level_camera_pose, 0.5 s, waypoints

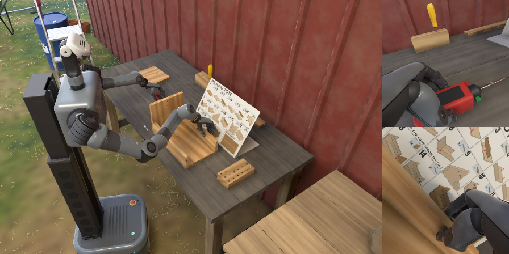R 69 1192 1314, 15 97 -21, 82 0 57, 11, tips 17 33 123, 25 60 125, 6 61 124, -14 61 121. L -234 1240 1736, 29 90 -34, -83 6 -56, 35, tips 18 -19 124, 26 -71 124, 6 -71 124, -15 -71 120. Base. Camera 2048, -1 66 76, 100 1 0
R517798579515597479582500557011t500500500i500500500m500500500r500500500 L441810684529590466417506444035t500500500i500500500m500500500r500500500 B500500500

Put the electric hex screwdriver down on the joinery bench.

R517798579515596479582499557000t510548470i497469484m500485492r500490495 L441810684529590466417506444042t500504500i500496500m500496501r500496501
